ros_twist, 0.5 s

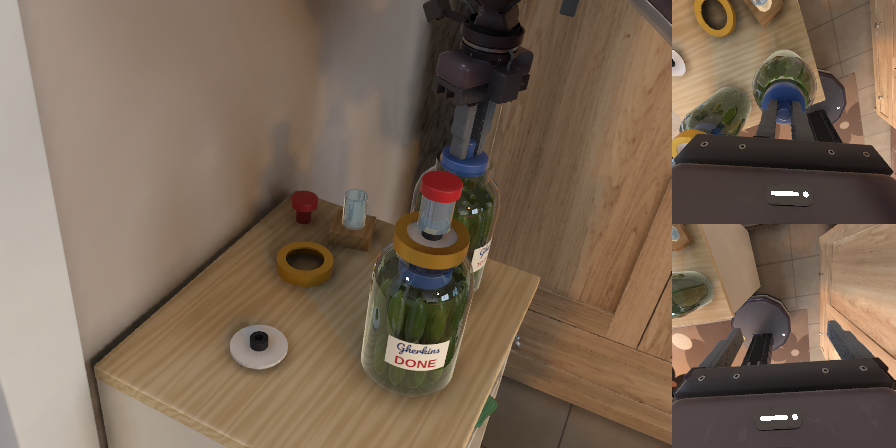R 391 -220 336, 1 -1 -100, 0 -100 1, 110. L 419 78 212, 1 0 -100, -42 -91 0, 17. Base. Camera 194 825 609, 39 -72 -57, -85 -52 8

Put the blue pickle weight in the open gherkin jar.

right_twist: {linear: {x: 0.000, y: 0.000, z: 0.000}, angular: {x: 0.00, y: 0.00, z: 0.00}}
right_gripper: {position: 0.110}
left_twist: {linear: {x: -0.001, y: 0.000, z: -0.062}, angular: {x: 0.00, y: 0.00, z: 0.00}}
left_gripper: {position: 0.000}
cmd_vel: {linear: {x: 0.000, y: 0.000}, angular: {z: 0.000}}
